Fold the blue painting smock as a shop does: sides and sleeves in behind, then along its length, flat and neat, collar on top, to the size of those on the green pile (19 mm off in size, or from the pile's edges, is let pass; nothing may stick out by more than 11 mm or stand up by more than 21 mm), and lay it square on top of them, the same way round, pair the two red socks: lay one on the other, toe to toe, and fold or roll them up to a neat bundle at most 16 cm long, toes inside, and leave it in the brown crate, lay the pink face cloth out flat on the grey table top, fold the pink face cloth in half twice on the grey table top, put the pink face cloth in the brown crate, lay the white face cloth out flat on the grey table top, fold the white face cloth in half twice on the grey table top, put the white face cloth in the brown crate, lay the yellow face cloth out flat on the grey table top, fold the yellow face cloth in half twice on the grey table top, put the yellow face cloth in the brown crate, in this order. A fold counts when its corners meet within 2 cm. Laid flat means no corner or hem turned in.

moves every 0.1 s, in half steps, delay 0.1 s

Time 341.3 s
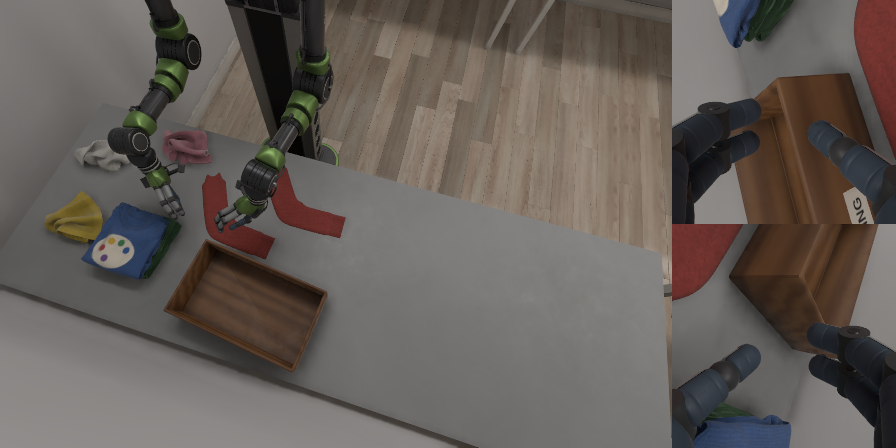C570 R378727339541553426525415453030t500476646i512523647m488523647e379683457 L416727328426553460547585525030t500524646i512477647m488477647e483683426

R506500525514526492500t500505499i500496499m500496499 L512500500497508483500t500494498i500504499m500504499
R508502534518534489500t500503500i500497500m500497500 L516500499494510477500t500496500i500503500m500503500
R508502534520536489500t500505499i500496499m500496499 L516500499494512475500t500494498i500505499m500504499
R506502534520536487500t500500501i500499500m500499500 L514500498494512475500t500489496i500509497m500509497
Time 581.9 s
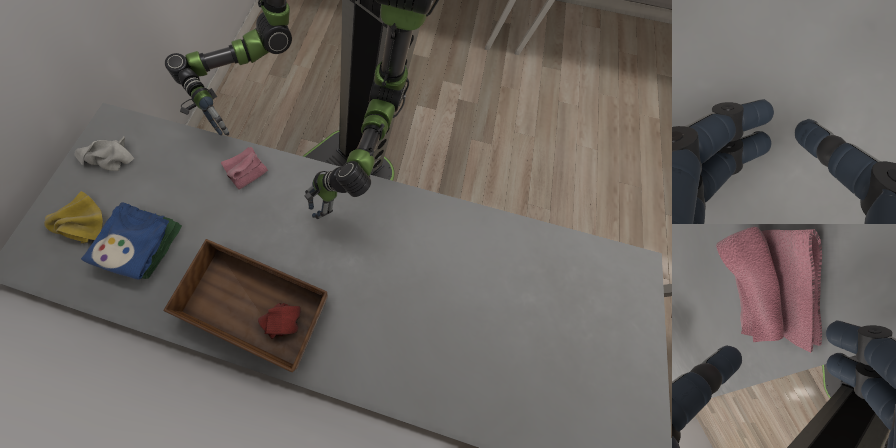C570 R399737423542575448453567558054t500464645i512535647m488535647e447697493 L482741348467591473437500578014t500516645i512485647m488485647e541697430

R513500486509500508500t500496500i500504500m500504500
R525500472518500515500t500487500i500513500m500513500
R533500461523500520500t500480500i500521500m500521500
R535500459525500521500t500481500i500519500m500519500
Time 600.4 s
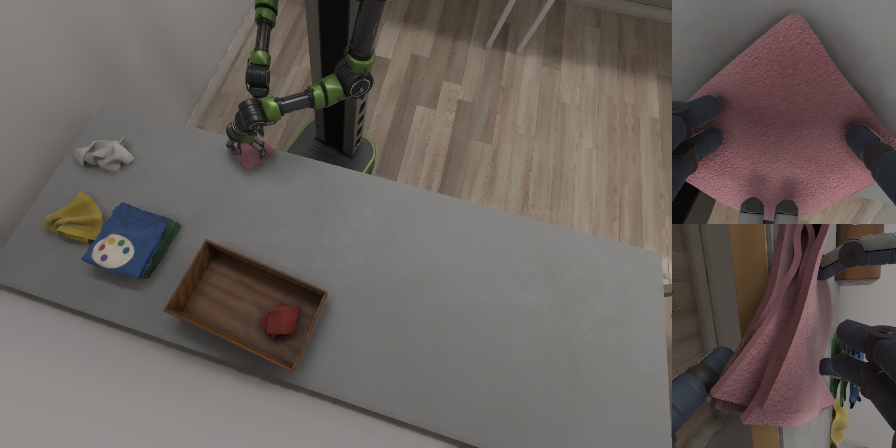C570 R421763430486531406496405469062t500460646i512541647m488538646e439687552 L418757412500600500400500510080t500549645i512452647m488452647e515697445

Rt500505500i500495500m500495500 Li500499499m500499499
Rt500505500i500495500m500495500
Rt500505500i500495500m500495500
Rt500505500i500495500m500495500
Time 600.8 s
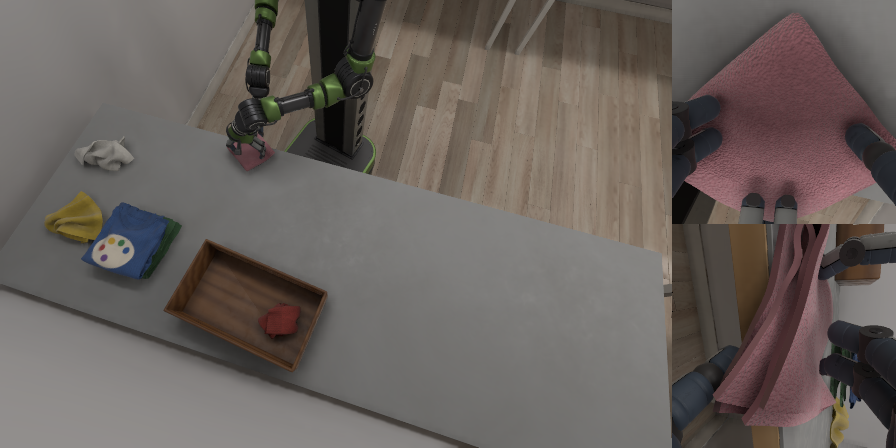C570 R421763430486531406496405469051t500466646i512535647m488533646e439687552 L418757412500600500400500510080t500549645i512452646m488452646e515697445

Rt500505500i500495500m500495500
Rt500505500i500494500m500495500
Rt500505500i500494500m500495500 Li500500501
Rt500505500i500494500m500495500
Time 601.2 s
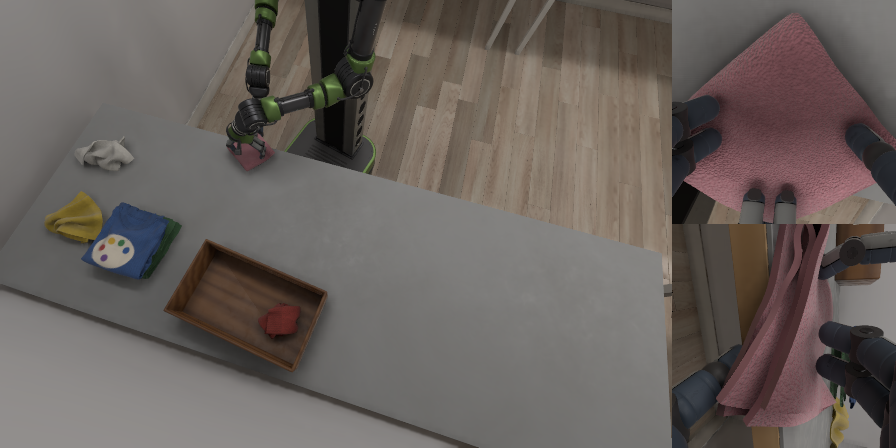C570 R421763430486531406496405469039t500472646i512530647m488527646e439687552 L418757412500600500400500510080t500549645i512451646m488452646e515697445

Rt500505500i500494500m500495500 Li500501501
Rt500505500i500494500m500495500
Rt500505500i500494500m500495500
Rt500505500i500494500m500495500
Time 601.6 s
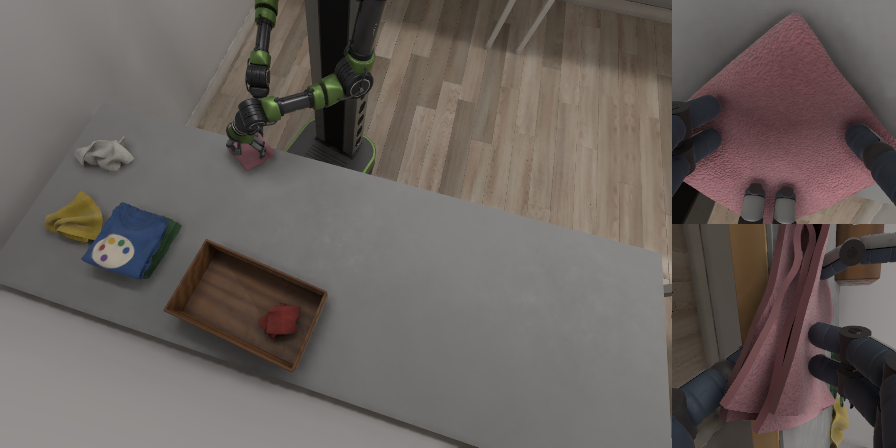C570 R421763430486531406496405469028t500477646i512523647m488522647e439687552 L418757412500600500400500510080t500549645i512452647m488452646e515697445

Rt500506500i500494500m500495500 Lm500500501
Rt500506500i500493500m500494500
Rt500506499i500493499m500494499
Rt500507499i500492499m500493499
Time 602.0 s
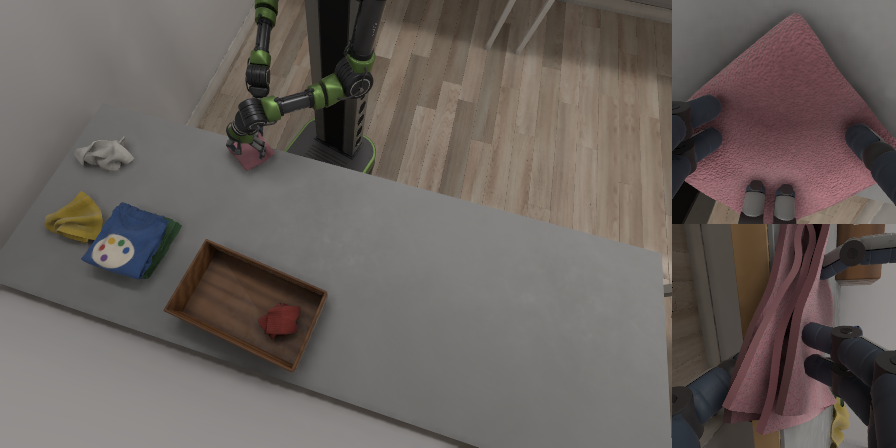C570 R421763430486531406495405469020t500481646i512518648m488519648e439687552 L418757413500600500400500510080t500549645i512452647m488452647e515697445

Rt500507499i500491498m500493499
R500500498m500493499
Rt500507499i500496498m500492499
Rt500507499 Lm500499500
Rt500507499m500496498
Rt500507499
Rt500508499i500497499m500496498
Rt500508499 Lm500499499
Rt500509499m500496499 Li500499499
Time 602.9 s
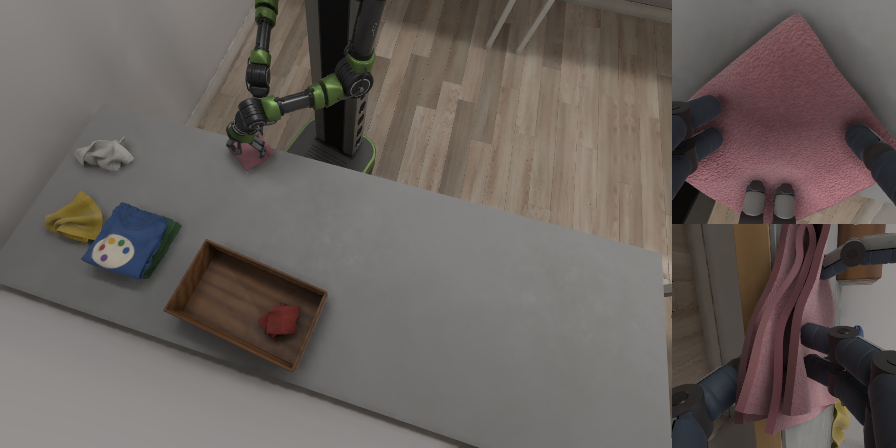C570 R421763431486532406495405469014t500487647i512518648m488518648e439687552 L418757413500600500400500510080t500549645i512452647m488452646e515697445

hold
Rt500510498
Rt500511498 Lm500499500
Rt500509497m500495498
Rt500510496i500492498m500491497
Rt500514493i500489496m500487496 Li500500501
Rt500516492i500486495m500485495 Lm500499501
hold
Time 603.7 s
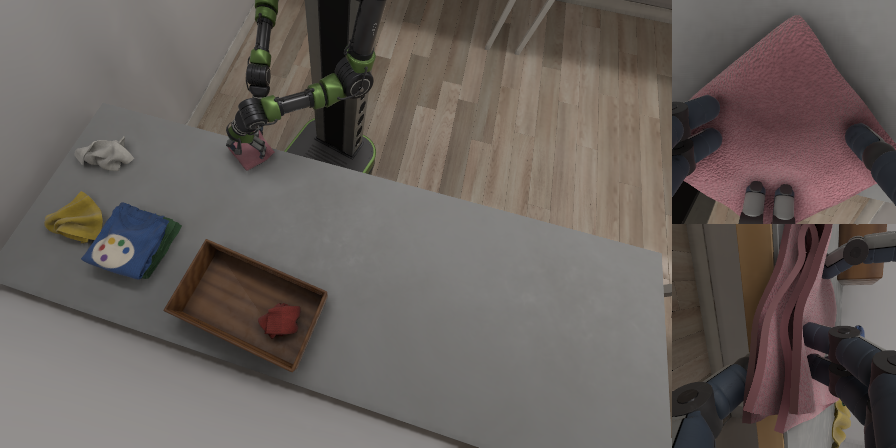C570 R421763431486532406495405469009t500492646i512518648m488518648e439687552 L418757413500600500400500510080t500549645i512452646m488452646e515697445

Ri500488496
R499496494
Rt500513494
hold
R501498496
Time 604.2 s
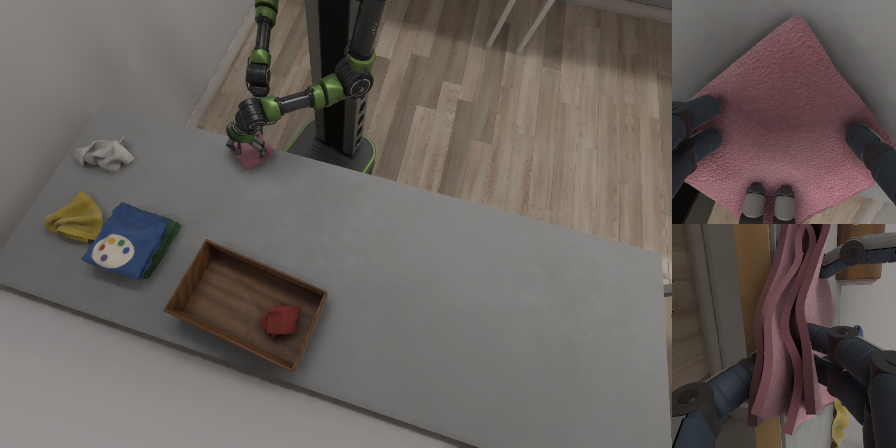C570 R421763431486531406495405469008t500493646i512517647m488517648e439687552 L418757413500600500400500510080t500549645i512452647m488452647e515697445

hold
R501498496 Lm500499500
R500498498
hold
R500498498 Li500501500
R500498500
hold
R502498500
R502498502 Lm500499499
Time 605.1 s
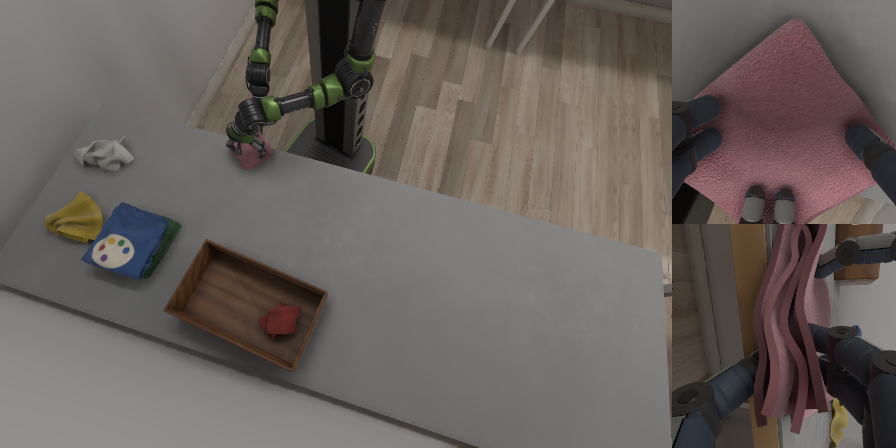C570 R421762431486531406496405469007t500493646i512517647m488517648e439687553 L418757412500600500400500510080t500549645i512452647m488452647e515697445

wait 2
R501498504
hold
Li500500499
R501498504
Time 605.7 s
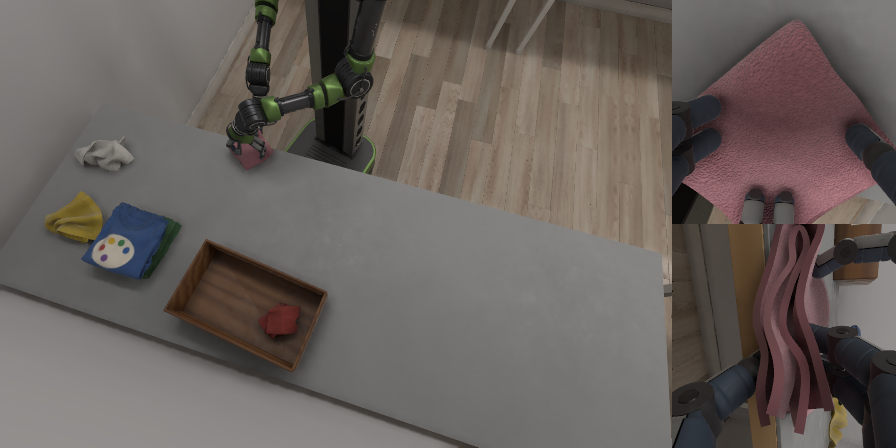C570 R421762431486531406496405470007t500493646i512517647m488517648e439686553 L418757412500600500400500510080t500549645i512452647m488452646e515697445

R503498505 Lm500500501
R503498505
hold
R501498504 Li500500501
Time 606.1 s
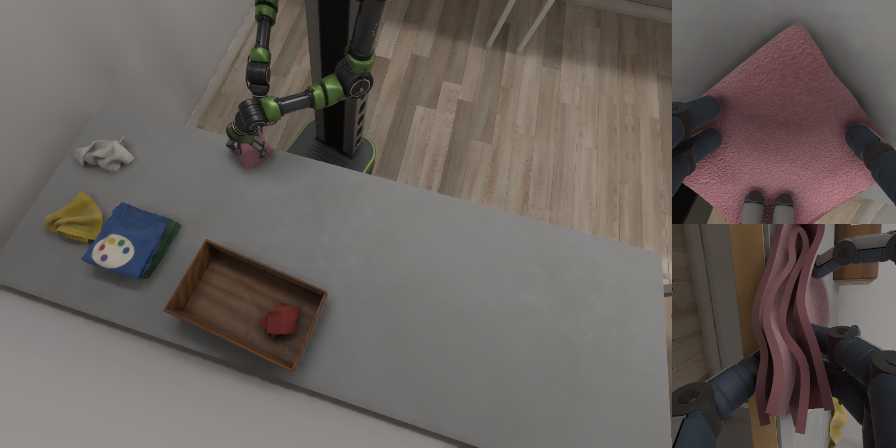C570 R421762432486531406496405469007t500493646i512517647m488517648e439686554 L418757412500600500400500510080t500549645i512452646m488452646e515697445

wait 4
Lm500499500
hold
hold
L502492498t500492500i500508500m500508500
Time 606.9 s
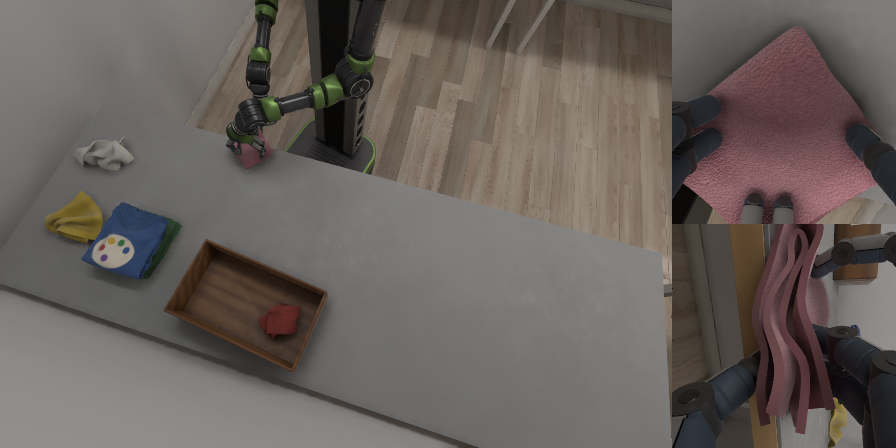C570 R421761432486531406496405470007t500493646i512517647m488517648e439686554 L418757412500600500400500510080t500549645i512452647m488452647e515697445

L503482496t500488500i500512500m500512500
Rt500511495i500490496m500489496 L501476496t500488500i500512500m500512500
R502498500t500508497i500492497m500491497 L501474496t500488500i500512500m500512500
Rt500507498i500493498m500492498 L501472494t500495499i500504499m500504499
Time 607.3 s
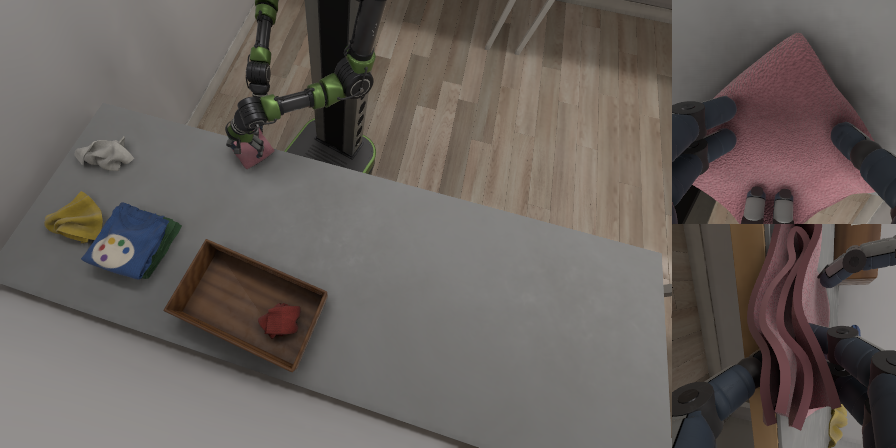C570 R421761432486531406496405469007t500493646i512517647m488517648e439686554 L418754412500600500400500510058t500538646i512463647m488463647e515697445

L505472493t500484497i500512498m500512498
R500494498m500492497 L521474483498504502500t500497500i500503500m500503500
R501488496t500507497 L537474472493508503500t500494500i500505500m500505500
R501484494 L551474462491512505500t500487497i500512498m500511498
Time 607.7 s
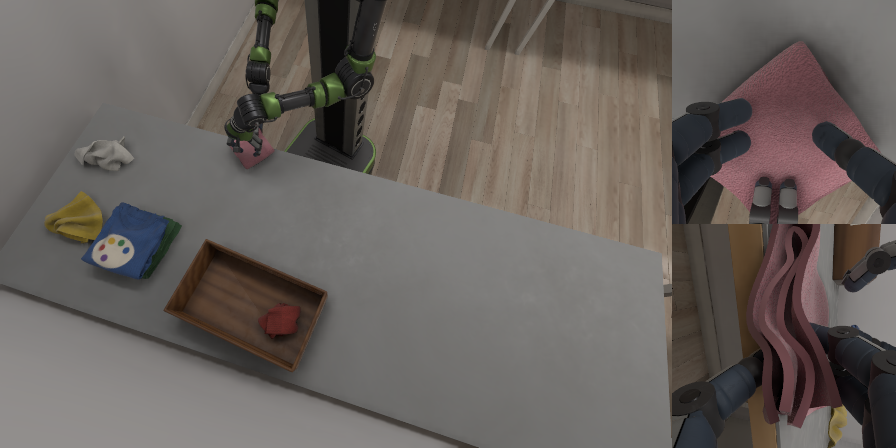C570 R421761432486531406496405469007t500493646i512518648m488518648e439686554 L420749410499600499401500511039t500528644i512471646m488471646e515698445

R501484494 L554474459491512507500t500502501i500500501m500500501
R501484494 L555476461491512505500m500498501
R501482496 L553474461489512504500
R501482496 L553474461489512504500i500497500
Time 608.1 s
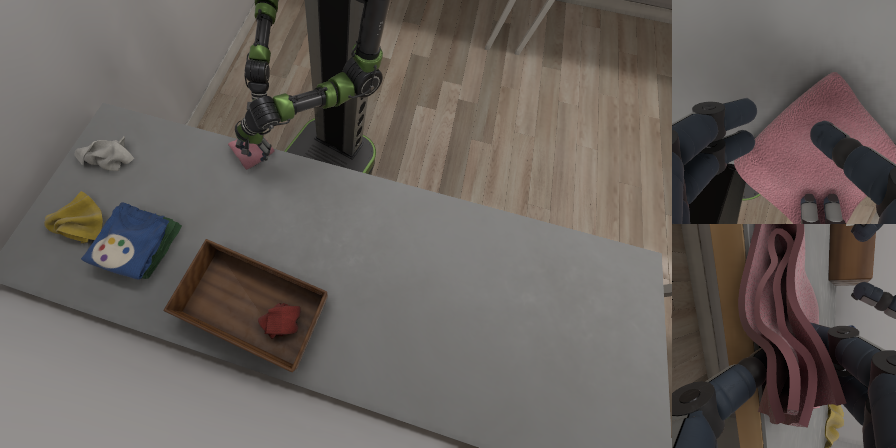C570 R421758431486531406496405469007t500493646i512518648m488518648e439686554 L430744401495600492402497519039t500529645i512472647m488472647e523698448

R499484496 L553474461489512504500
R499484496 L553476461489512504500
R499484494500502500500 L555476461489512504500
R500476486500508500500 L557478465489510504500
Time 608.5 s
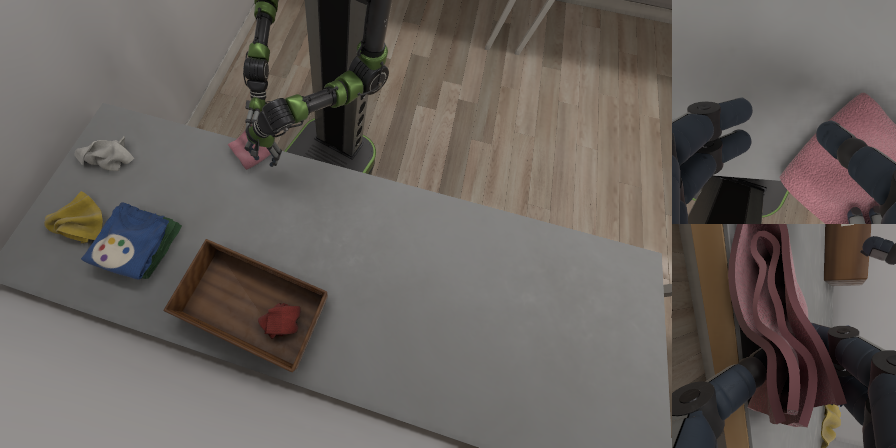C570 R421755430486531406496405469007t500493646i512518648m488518648e440686555 L438740395492599487404495526041t500530646i512472647m488471647e527698450

R498466477500514500500 L558480469491510503500
R497458471500520500500 L559484474491510503500
R495456469502522500500 L559484474491508503500
R497456469502522500500 L561484474489508502500
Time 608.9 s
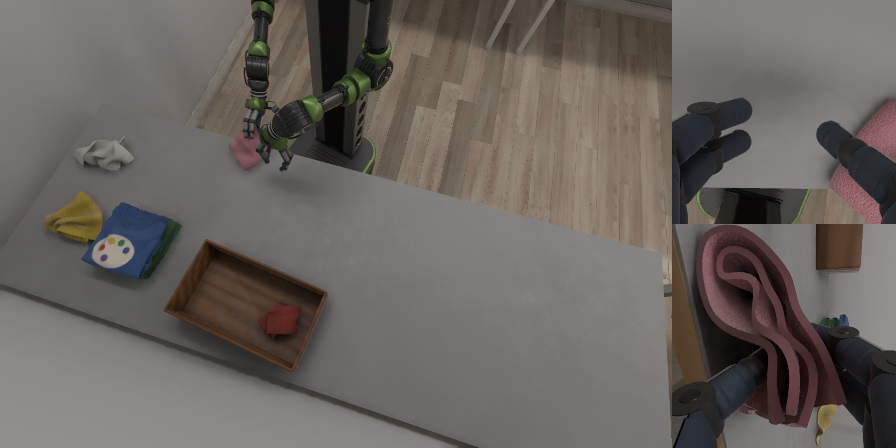C570 R420749425476532408492405469007t500493646i512518648m488518648e433687553 L450737389488598481406495533041t500530646i512471647m488471647e531698455

R497456469500522500500 L561484474490508500500
R497458469500522500500 L561484474490510500500
R496456467500522498500 L559484474491510503500
R495458469502522498500 L559484474491508503500
